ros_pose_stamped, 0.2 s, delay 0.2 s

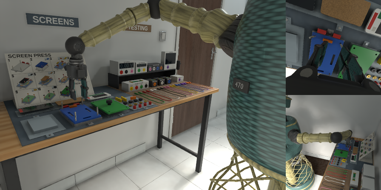R 708 -479 82, 1 0 -100, -82 -57 0, 43. Base. Camera 487 412 349, -10 -95 -29, -99 10 3
pose: {position: {x: 0.7076, y: -0.4795, z: 0.0818}, orientation: {x: -0.887, y: 0.463, z: -0.003, w: 0.001}}
gripper: {position: 0.0429}
base: {forward: 0.0000, left: 0.0000, turn_left: 0.000}

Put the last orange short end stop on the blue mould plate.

pose: {position: {x: 0.6223, y: -0.5382, z: 0.0789}, orientation: {x: -0.878, y: 0.479, z: -0.003, w: 0.000}}
gripper: {position: 0.0430}
